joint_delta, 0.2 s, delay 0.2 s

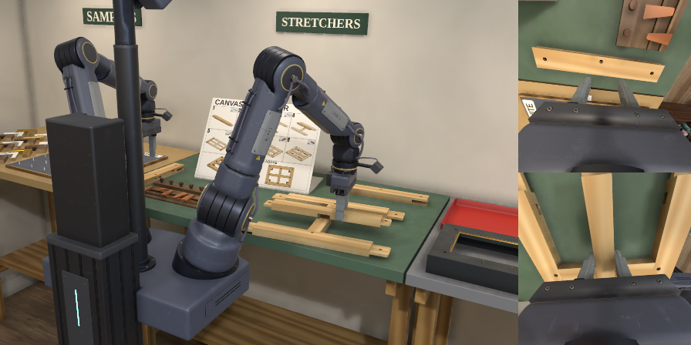R joints -14 11 -40 108 -14 56 65, 368 -382 42, -1 0 -100, -99 -13 1, 33. L joints 2 9 -10 101 -20 66 -91, 402 339 90, 0 0 -100, -100 -5 0, 50. Torso joints 453. Base. Camera -885 -812 560, 84 46 -30, 49 -87 2

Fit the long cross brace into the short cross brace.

R497499501502499501505490 B500500500
